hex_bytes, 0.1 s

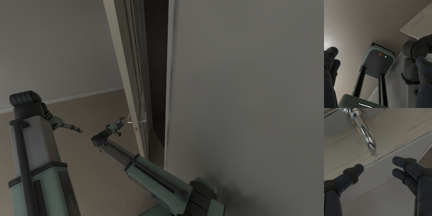R -329 640 640, 34 20 92, -42 90 -4, 48, tips 0 -33 146, 12 32 147, -12 32 147. L -504 470 335, 0 100 1, 64 0 77, 126, tips 0 75 145, 12 -74 147, -12 -74 147. Camera 1670, 0 62 79, 100 0 0

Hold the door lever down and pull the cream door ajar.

7DC84075B8017407FF9E9800800800800800800800800800800800800800800800000800800800800800800800800800
